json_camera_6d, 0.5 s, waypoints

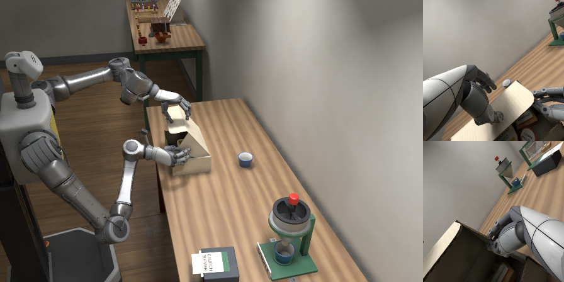R -108 43 1590, 76 -18 62, 61 51 -60, 1, tips 17 40 134, 26 56 136, 7 58 136, -11 57 131. L -142 -97 1595, 28 80 53, -96 25 14, 55, tips 13 -16 134, 25 -87 136, 7 -87 135, -12 -88 132. Base. Camera 1832, 1 -84 -55
{"right": {"position": [-0.108, 0.043, 1.590], "rotation": [0.213, -0.840, -0.499, 0.614, 0.513, -0.600], "gripper": 0.001, "thumb": [0.017, 0.040, 0.134], "index": [0.026, 0.056, 0.136], "middle": [0.007, 0.058, 0.136], "ring": [-0.011, 0.057, 0.131]}, "left": {"position": [-0.142, -0.097, 1.595], "rotation": [0.024, 0.546, -0.837, -0.959, 0.250, 0.135], "gripper": 0.055, "thumb": [0.013, -0.016, 0.134], "index": [0.025, -0.087, 0.136], "middle": [0.007, -0.087, 0.135], "ring": [-0.012, -0.088, 0.132]}, "base": [0.000, 0.000, 0.000]}

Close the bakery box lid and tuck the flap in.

{"right": {"position": [-0.108, 0.044, 1.591], "rotation": [0.215, -0.841, -0.497, 0.620, 0.511, -0.595], "gripper": 0.001, "thumb": [0.014, 0.052, 0.130], "index": [0.024, 0.049, 0.133], "middle": [0.006, 0.050, 0.131], "ring": [-0.011, 0.057, 0.131]}, "left": {"position": [-0.126, -0.066, 1.624], "rotation": [0.157, 0.541, -0.826, -0.981, 0.185, -0.065], "gripper": 0.056, "thumb": [0.012, -0.015, 0.134], "index": [0.025, -0.087, 0.136], "middle": [0.007, -0.086, 0.135], "ring": [-0.012, -0.088, 0.132]}, "base": [0.000, 0.000, 0.000]}
